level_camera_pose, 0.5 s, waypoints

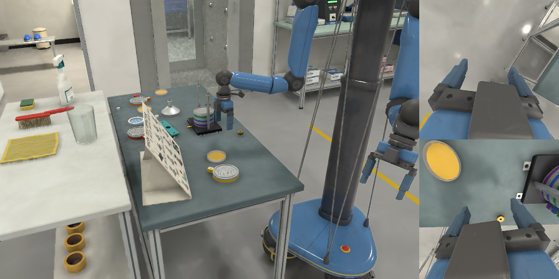R 50 715 1462, -1 100 1, -50 -1 87, 94. L 473 597 785, -33 90 -28, -65 0 76, 93. Base. Camera 822, -1 48 88, 100 2 0
R512679616499600501450499587094 L618649446467590472435500576093 B500500500

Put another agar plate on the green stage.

R503688582499600500437499578094
